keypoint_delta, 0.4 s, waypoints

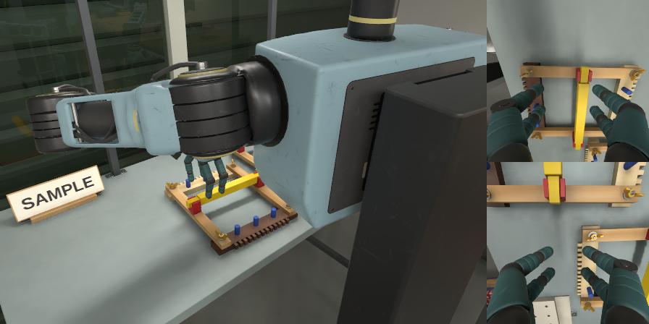R 123 533 985, -1 100 0, -59 0 81, 41, tips 18 -28 131, 19 29 131, -19 28 131, -19 -28 131. L -92 504 759, 0 100 1, -59 -1 80, 69, tips 18 43 131, 19 -42 131, -19 -43 131, -19 43 131. Base. Camera 641, 0 50 86, 100 -1 0

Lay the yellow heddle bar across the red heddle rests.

R500500500497500503502500496t500500500i500500500m500499500r500500500 L440469405498500501503499493t500500500i500500500m500500500r500500501 B500500500
